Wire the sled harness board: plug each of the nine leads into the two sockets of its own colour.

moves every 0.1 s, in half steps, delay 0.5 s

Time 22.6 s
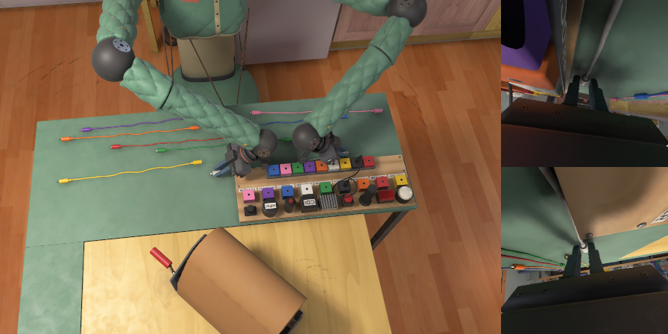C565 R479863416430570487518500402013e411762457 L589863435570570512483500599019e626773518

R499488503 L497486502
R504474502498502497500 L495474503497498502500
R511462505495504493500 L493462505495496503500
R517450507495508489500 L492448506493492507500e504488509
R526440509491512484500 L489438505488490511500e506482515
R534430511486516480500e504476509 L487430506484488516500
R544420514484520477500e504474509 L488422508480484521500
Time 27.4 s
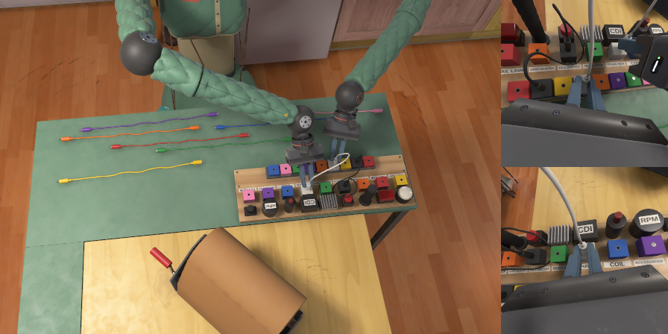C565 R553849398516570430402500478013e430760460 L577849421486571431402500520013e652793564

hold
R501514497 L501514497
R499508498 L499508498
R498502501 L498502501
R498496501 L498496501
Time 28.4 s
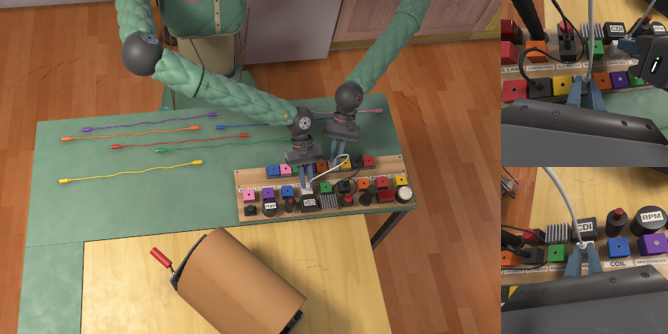C565 R553851398515569430402500479013e431762460 L577851421486571430402500520013e652794564

R497496502500500500510 L498496501500500500510
hold
hold
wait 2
R498496501
L497496502
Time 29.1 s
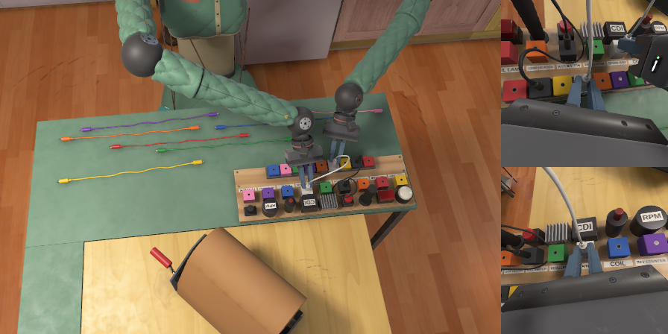C565 R553851398515570430402500479013e430761460 L577851421486571431402500520013e652794564

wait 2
R496494505 L499494506
R497490509 L498490508
R494480519e507496503 L499482513
R491470528e503488505 L500474517
R488458540e497480507 L500466524
R484450550e491472508 L499460530
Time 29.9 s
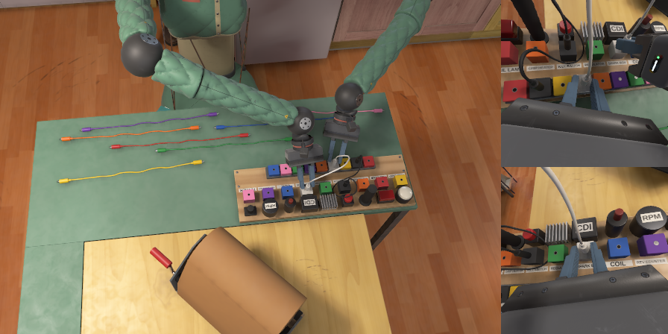C565 R553851398515570430402500479023e430761460 L577851421486571431402500520023e652794564

R476442560501498502500e482464510 L491456533502502499500
R465438568503496505500e472458512 L485454535504504495500
R447442568506494508500e457458512 L477458538507506493500
R434448570508490512500e446458513 L468462539510508490500
R420462563510488515500e436464510 L457472537513510486500
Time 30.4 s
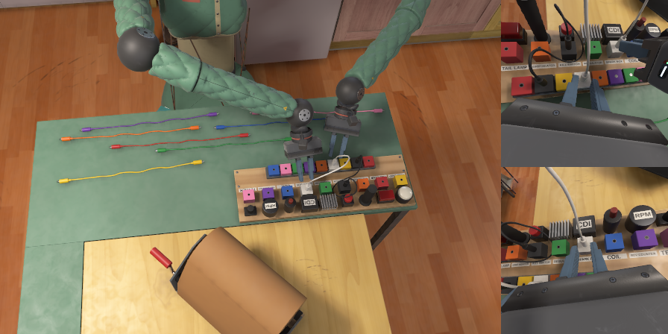C565 R552845404515570430402500479023e428756461 L577846424486571431402500520023e653794568

R407474555515486519500e428470508 L448482534515512483500
R392488548518482522500e418480508 L440494532518514480500
R382500540518480526500e412490507 L431502533520516479500e480466439
R373512534519478528500e409500505 L426506534523518477500
R367518529520476530500e404504506 L423510534525520476500
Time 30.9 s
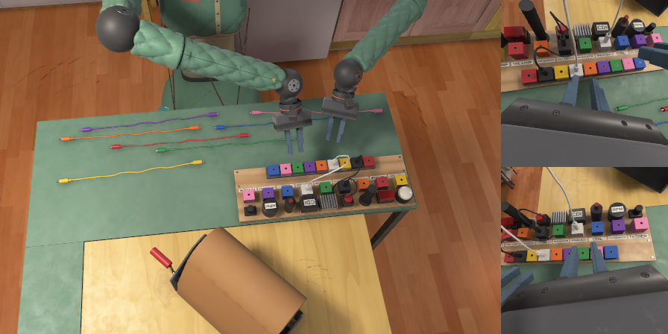C565 R541831421515573433404495474023e415741466 L573835434487575435403504524023e654791572

R363522527522476531500e408510508 L423514534525520476500
R362522525522476531500e409512509 L422514535525520476500
R365522526522476531500e413514512 L423512534525520473500
R362522525523476533500e414516513 L422512532525520473500
R360524526523476533500e419518517 L421512533526520475500
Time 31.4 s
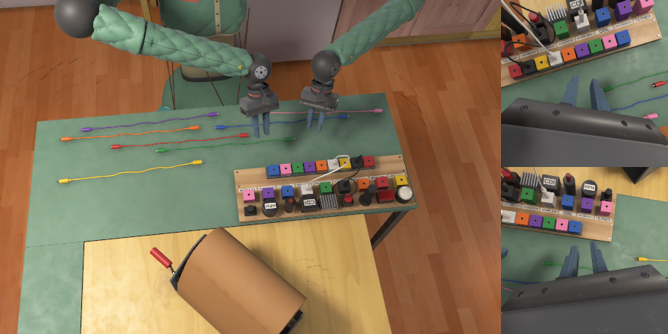C565 R513828433509584447412481456023e391734470 L557834442494586450409516539023e649782559

R362522525522476531500e422516520 L422510532525520476500
R363520524520478530500e427516521 L425510532523520474500
R363520524522476531500e428516523 L425510532523520474500
R361522524522476531500e432518525 L424508531525520476500
R359520522522476531500e428526526 L424510531525520476500
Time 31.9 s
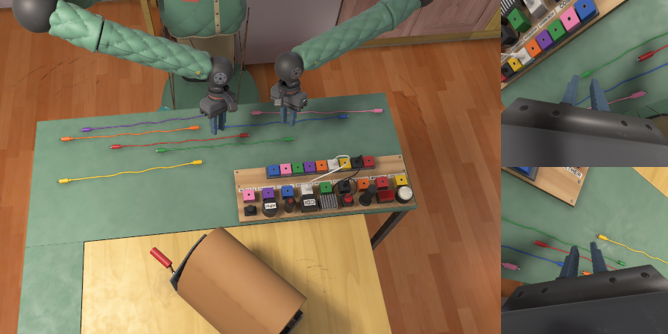C565 R477835440494593464432470434023e364734475 L537839451508595470423525559023e637770535

R362518522522476531500e418554518 L427510531525520476500
R362518522522476531500e414564520 L425512532523520474500
R362520522522476531500e414572523 L426512530523518474500
R362520522520476532500e421560530 L426512530525520476500
R365520523520476532500e435538536 L427512528525520476500e378492433
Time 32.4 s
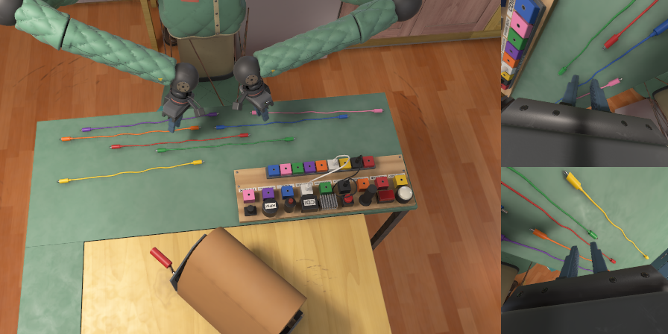C565 R441841446474594479458469415023e342737483 L516842459527596489443525578023e615760511

R369516522519478531500e442524540 L431514531523520477500e365474445
R383512520519480528500e451520539 L439512528520516479500e374476456
R393512518518480526500e456520535 L444510524518516480500e378478465
R410510514513482523500e464518529 L453510520517514483500e386476476
R429508510510488518500e473514524 L463506516513510486500e411486481
